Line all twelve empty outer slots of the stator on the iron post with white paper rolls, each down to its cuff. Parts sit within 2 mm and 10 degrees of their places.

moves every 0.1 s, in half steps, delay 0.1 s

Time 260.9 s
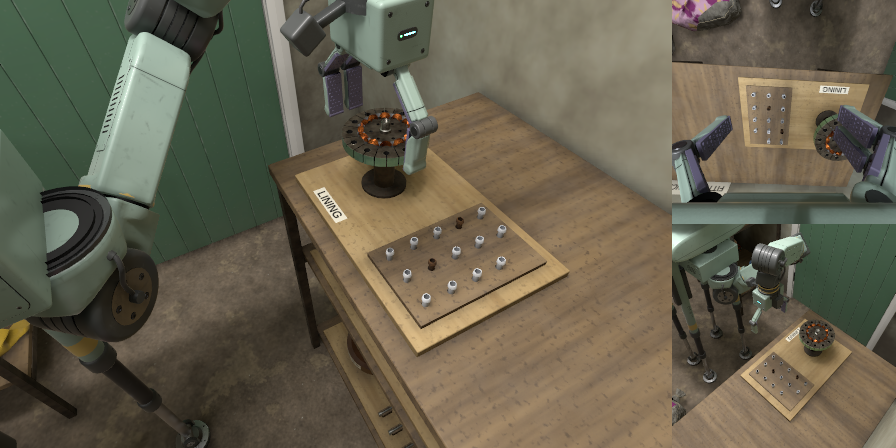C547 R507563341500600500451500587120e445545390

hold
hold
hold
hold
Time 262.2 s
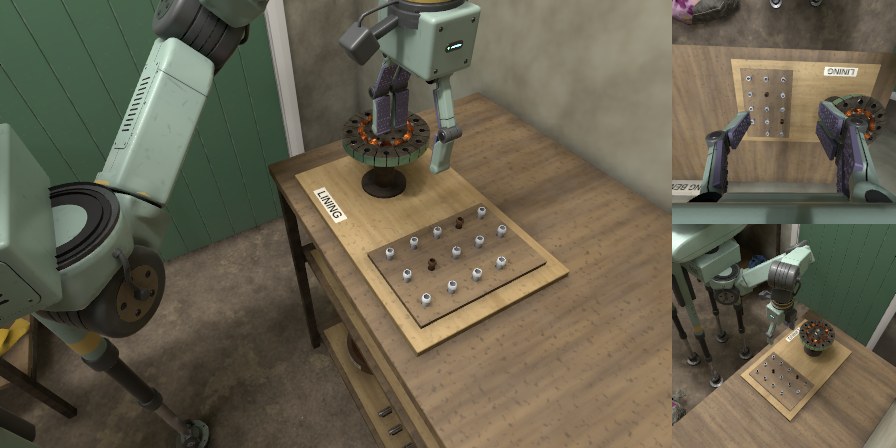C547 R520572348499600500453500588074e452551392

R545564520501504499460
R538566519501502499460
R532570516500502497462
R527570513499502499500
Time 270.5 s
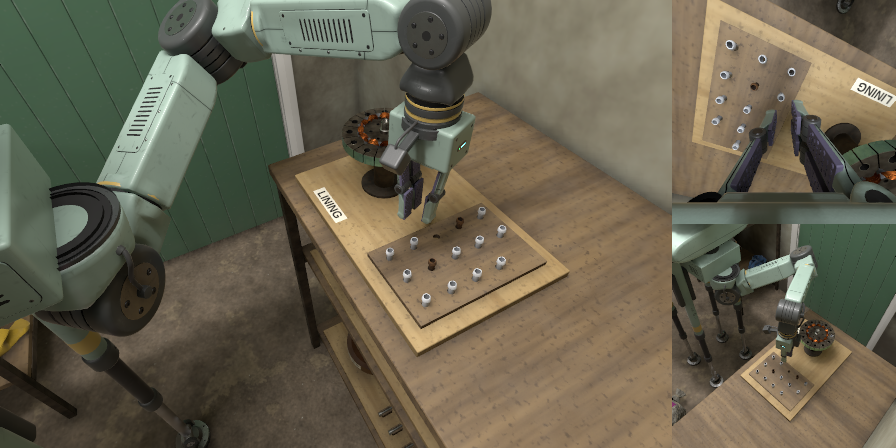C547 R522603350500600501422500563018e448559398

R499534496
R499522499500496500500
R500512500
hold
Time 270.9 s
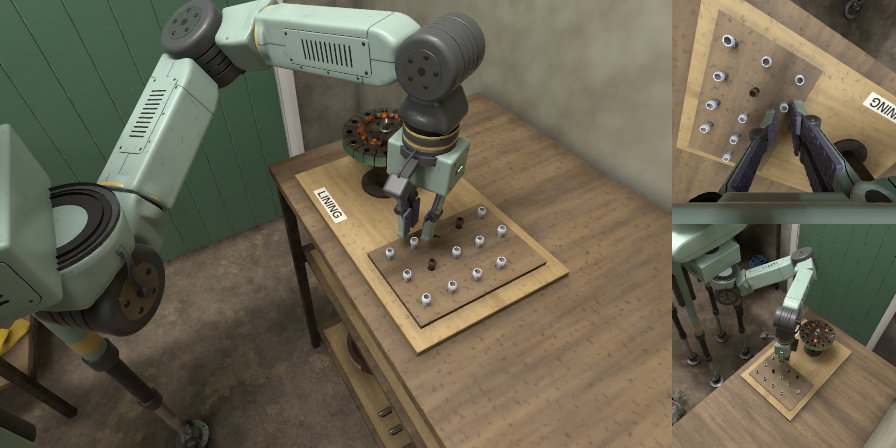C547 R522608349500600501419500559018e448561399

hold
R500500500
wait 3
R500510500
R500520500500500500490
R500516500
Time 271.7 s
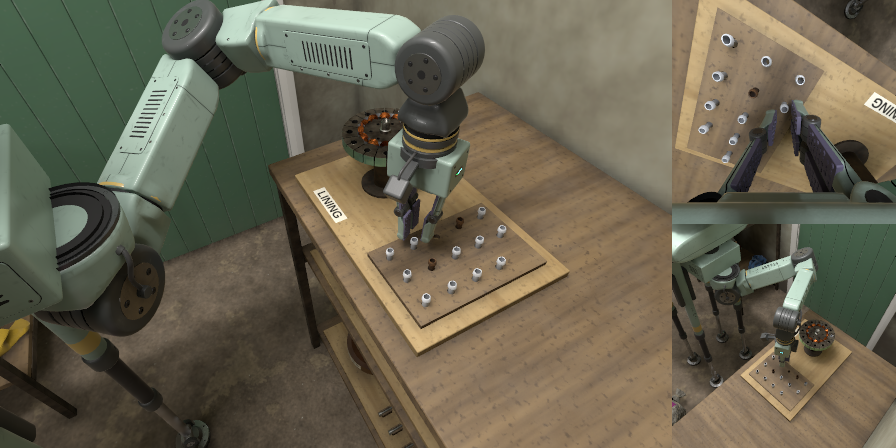C547 R522610349500600501419500559018e448562399

hold
hold
hold
hold
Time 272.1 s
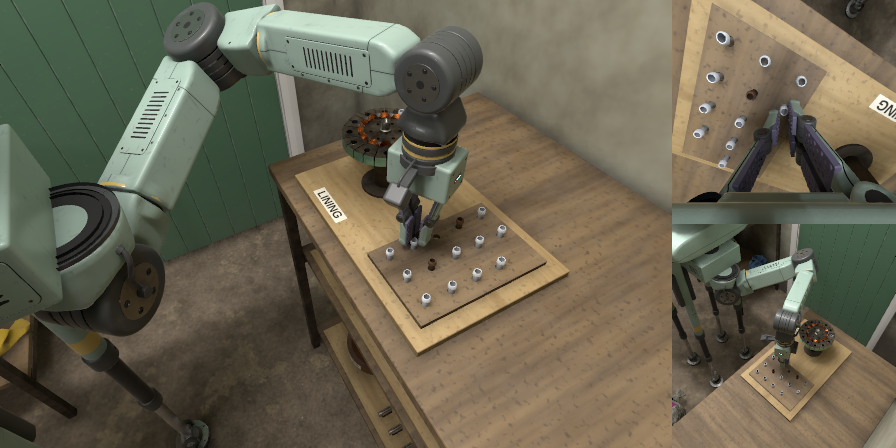C547 R522611349500600500419500559010e448562399

R499500501500500500497
hold
R500500500
hold
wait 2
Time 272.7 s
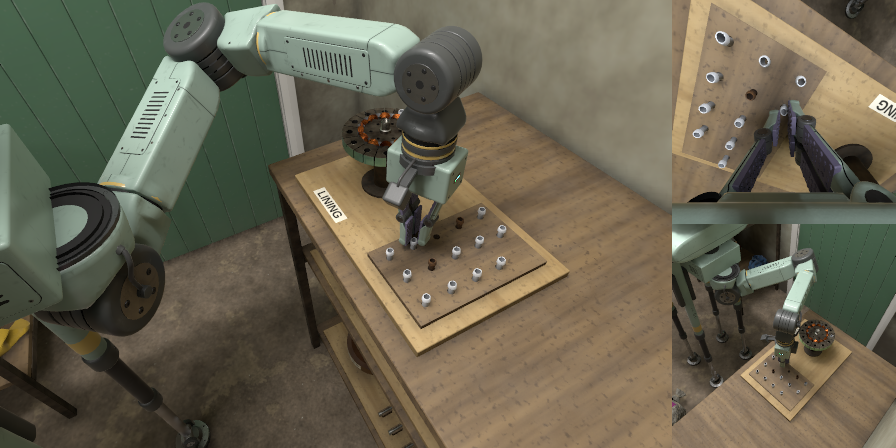C547 R522611349500600500419500559010e448562399

hold
R500490500
R500476500
R500456503
R499442510
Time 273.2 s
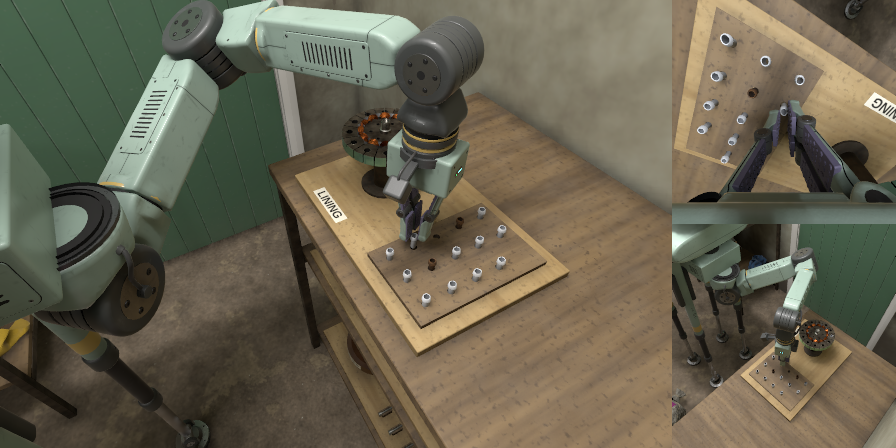C547 R522606350500600500419500559010e448560399

R497426525
R495420541
R493424555
R491430568
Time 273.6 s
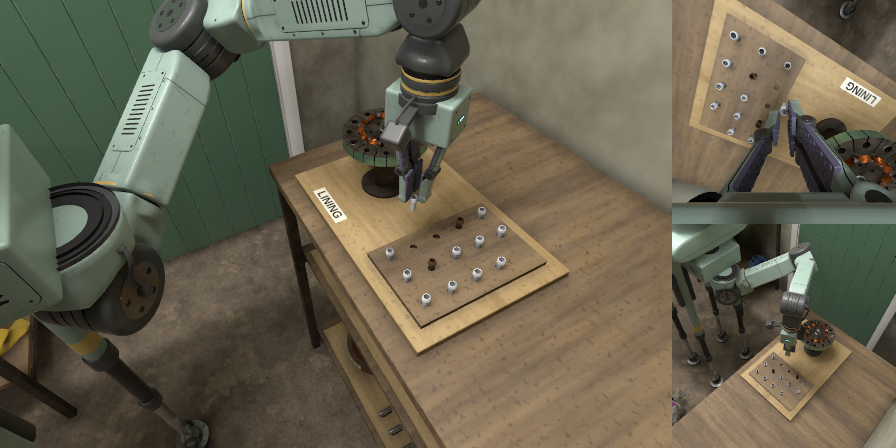C547 R521590358500600500419500559010e444556397

R491442576
R490450583e473490501
R488462588e475494503
R488468590e479498504
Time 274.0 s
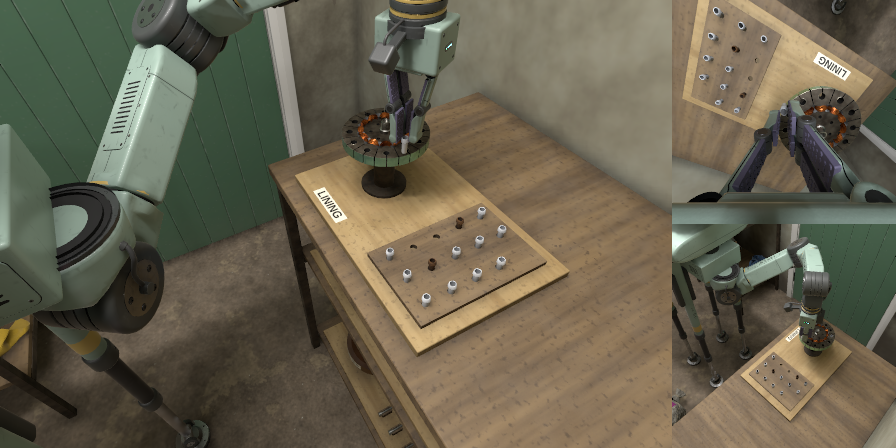C547 R519579375500600500419500559010e439554398

R488476593500500500500
R488486593
R489498589
R491510576
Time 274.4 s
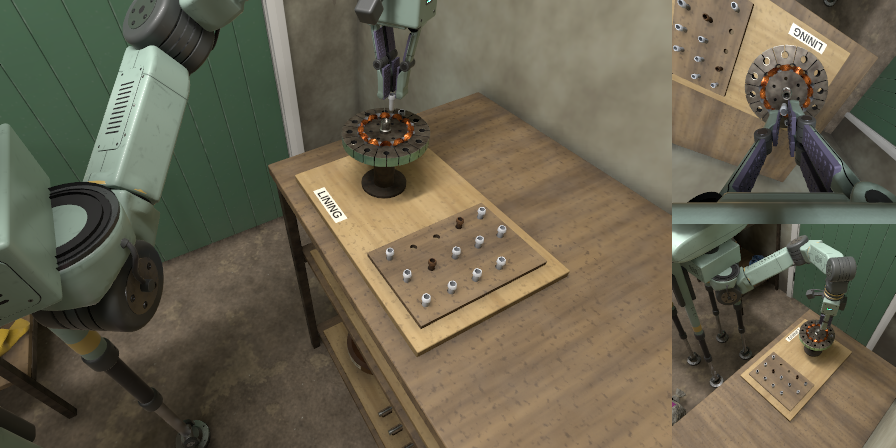C547 R516575395500600499419501559010e436556399

R493524555
R496532532
R498528513
R500518503
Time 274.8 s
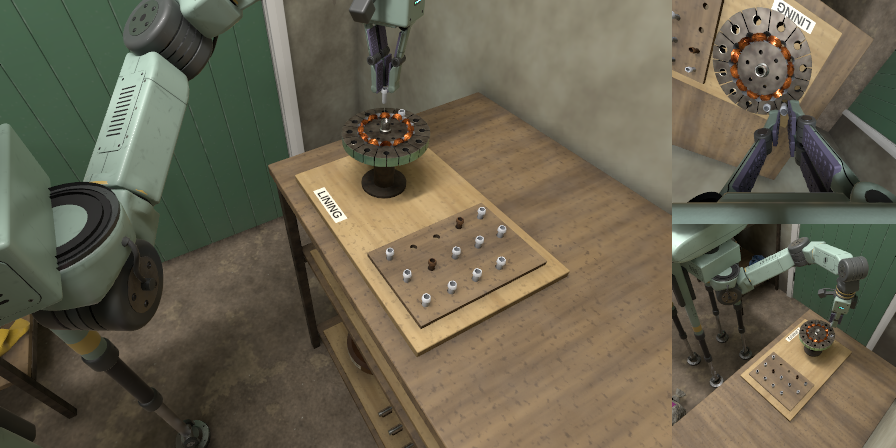C547 R515581403500600500419500559010e434559401

R500510500
R500506500
hold
hold
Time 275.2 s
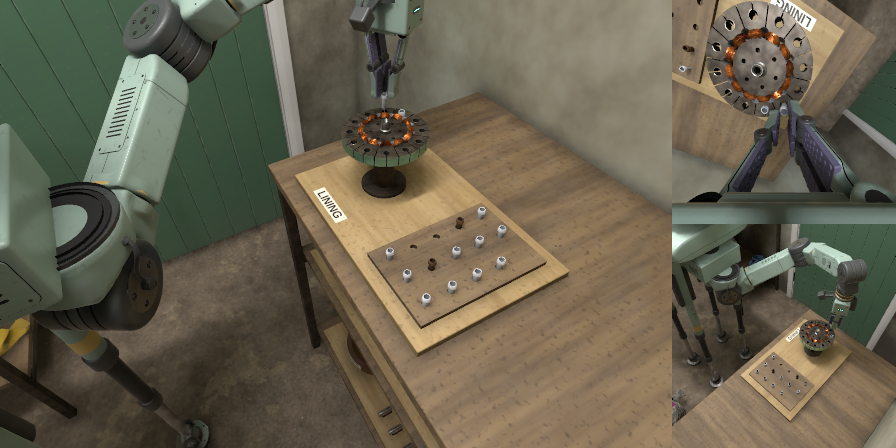C547 R515582403500600500419500559010e433560402

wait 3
R503504500
R503508500
R501512499
R500514500
R500520500
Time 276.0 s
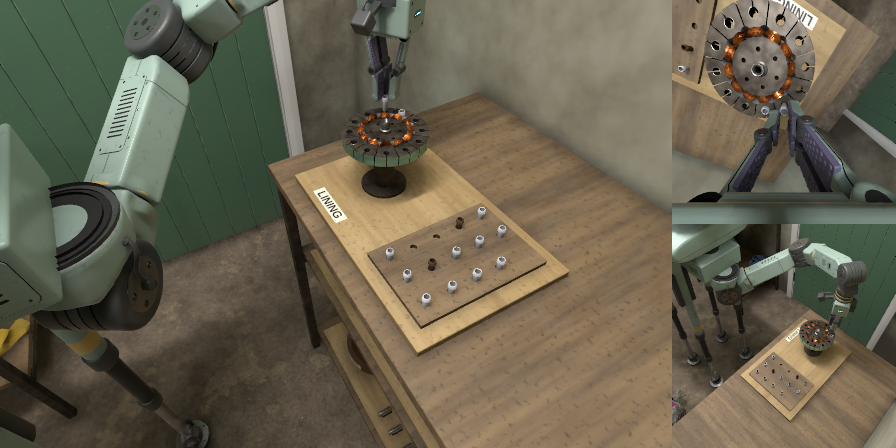C547 R515584403500600500419500559010e433561402

R500524500
R500520500
R501512501500500500504
hold
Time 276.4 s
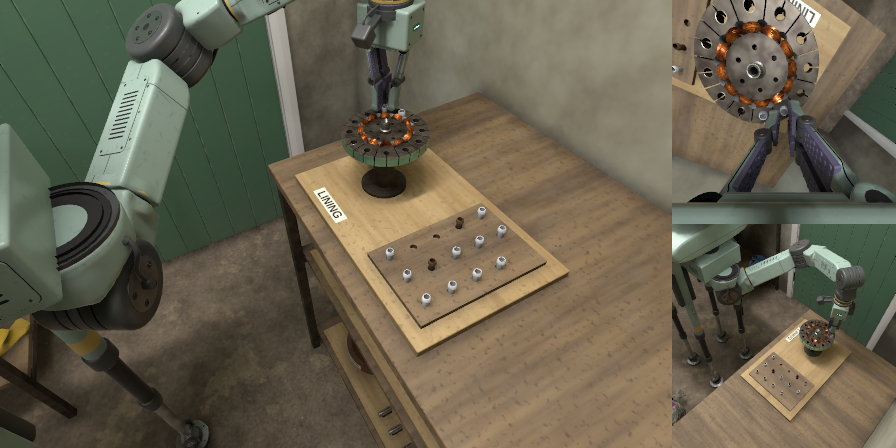C547 R515588403500600500419500559010e432563403

hold
hold
hold
hold
R500490500
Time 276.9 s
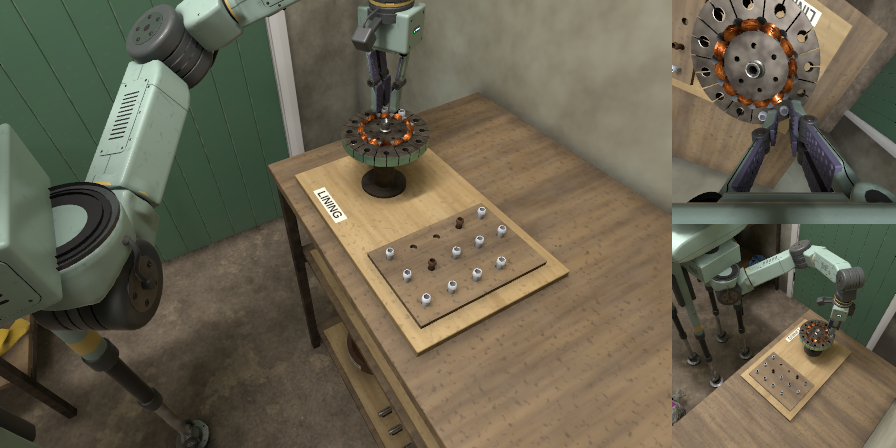C547 R515589403500600500419500559014e432563403

R500478497500498500504
R511466486500490500500
R527464470500482500500
R544478448500476500500
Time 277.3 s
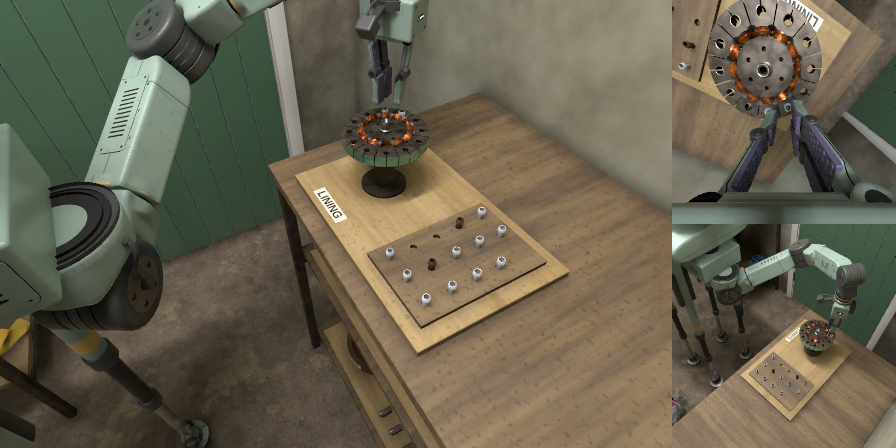C547 R518582400500600500415500553018e436559401

R558494431500476500500
R566510424500476500500
R566520424500476500500
R563530427500476500500e554494478
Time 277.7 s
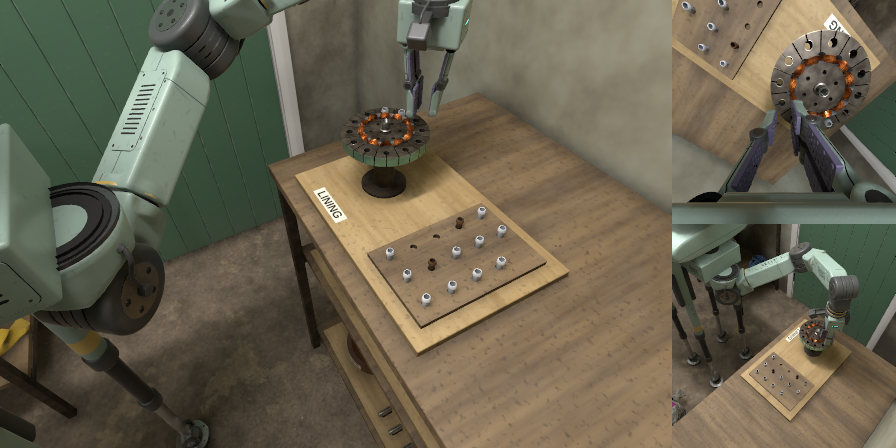C547 R531584385500600500407499537018e449556396

R561538428499476499500e554498478
R560548430499476499500
R554554438500476500500
R546560447500476500500
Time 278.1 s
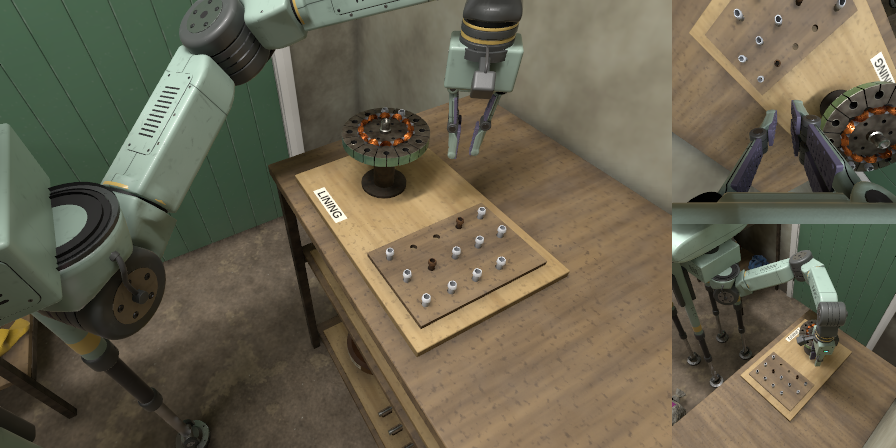C547 R544593370499600500402499520018e460557392

R536562459500476497500
R521558476500476497500
R511548489499478499500
R504534496499486499500
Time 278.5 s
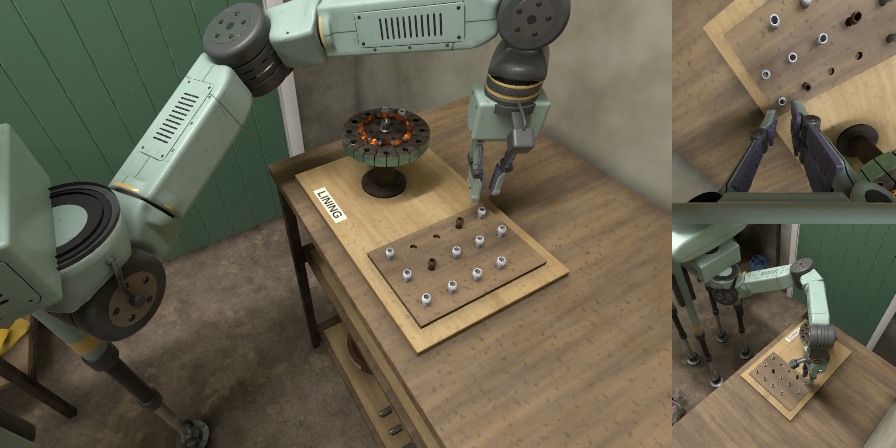C547 R549605364500600500400500502018e465561391

R501520499
R499510501500500500500
R499506501
hold
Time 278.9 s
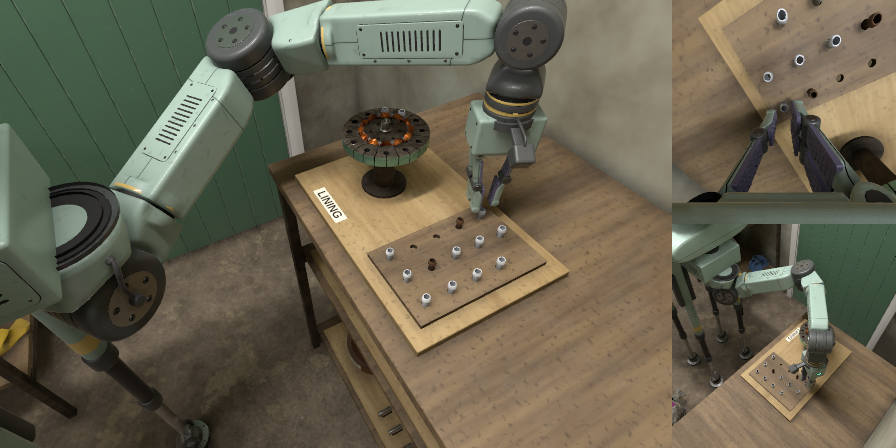C547 R549609364500600500400500500018e465562392

hold
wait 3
R500510500
R500518497500500500490
R500516500
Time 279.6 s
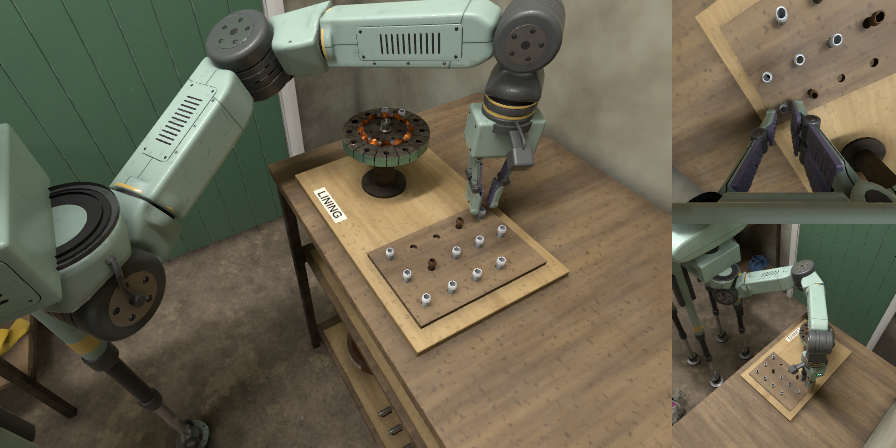C547 R549611364500600500400500500016e465563392

R500506500
R500502500
hold
R500502500500500500497
